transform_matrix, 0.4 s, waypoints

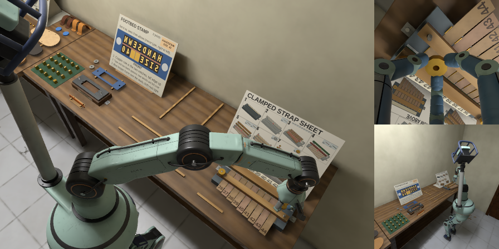R 385 -535 929, 0 -1 -100, -27 96 -1, 24, tips 0 -20 146, 17 10 145, -17 10 145. Base. Camera -167 -527 1954, 47 39 -79, 64 -77 0
matrix: -0.963 -0.269 -0.001 0.385 -0.269 0.963 -0.007 -0.535 0.003 -0.007 -1.000 0.929; gripper: 0.024; thumb: 0.000 -0.020 0.146; index: 0.017 0.010 0.145; middle: -0.017 0.010 0.145
base: 0.000 0.000 0.000

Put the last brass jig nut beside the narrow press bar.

matrix: -0.953 -0.302 0.003 0.381 -0.302 0.953 -0.010 -0.552 0.000 -0.011 -1.000 0.927; gripper: 0.009; thumb: 0.000 -0.010 0.141; index: 0.002 0.003 0.137; middle: -0.002 0.003 0.137
